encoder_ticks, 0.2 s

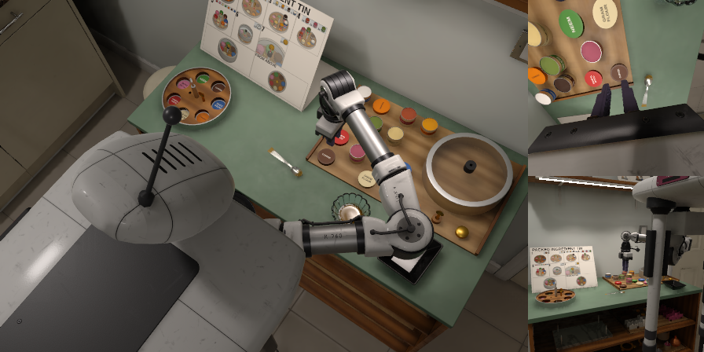R joints 61 92 -83 121 -84 95 -30, 652 1 129, 0 1 -100, -100 -1 0, 20. Torso joints 641. Base. Camera 45 -337 1312, 31 32 -89, 58 -81 -9
2738,3090,1107,3425,1087,3130,1712,20,641,0,0,2048

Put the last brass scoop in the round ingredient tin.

2814,3082,1106,3411,1077,3138,1622,20,643,0,0,2048
